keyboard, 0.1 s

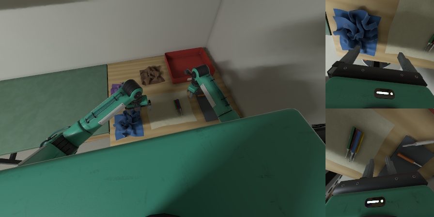R 205 733 491, 0 100 0, 63 0 78, 33. L -136 683 340, 0 100 -1, 98 0 21, 110. Base. Head -12 62. Camera 832, 0 89 46, 100 0 0

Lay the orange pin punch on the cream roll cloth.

R> d9 w4 q4
